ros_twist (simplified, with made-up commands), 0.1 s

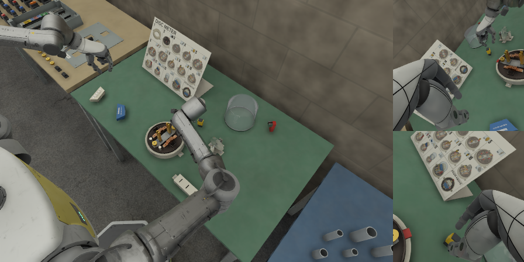R 717 93 115, -1 1 -100, 82 57 0, 14, tips 15 29 134, 16 73 136, 7 46 80, -11 44 71. L 526 440 314, 0 0 -100, -87 50 0, 12, tips 15 -31 134, 16 -71 135, 7 -47 80, -11 -43 71. Base. Camera 229 -372 1044, 39 36 -84, 68 -73 1

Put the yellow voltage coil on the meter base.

right_twist: {linear: {x: 0.101, y: -0.030, z: -0.080}, angular: {x: -0.05, y: 0.01, z: -0.50}}
right_gripper: {position: 0.014}
right_thumb: {thumb_x: 0.000, thumb_y: 0.000, thumb_z: 0.000}
right_index: {index_x: 0.000, index_y: 0.000, index_z: 0.000}
right_middle: {middle_x: 0.000, middle_y: 0.000, middle_z: 0.000}
right_ring: {ring_x: 0.000, ring_y: 0.000, ring_z: 0.000}
left_twist: {linear: {x: 0.000, y: 0.000, z: 0.000}, angular: {x: 0.00, y: 0.00, z: 0.00}}
left_gripper: {position: 0.012}
left_thumb: {thumb_x: 0.000, thumb_y: 0.000, thumb_z: 0.000}
left_index: {index_x: 0.000, index_y: 0.000, index_z: 0.000}
left_middle: {middle_x: 0.000, middle_y: 0.000, middle_z: 0.000}
left_ring: {ring_x: 0.000, ring_y: 0.000, ring_z: 0.000}
cmd_vel: {linear: {x: 0.000, y: 0.000}, angular: {z: 0.00}}
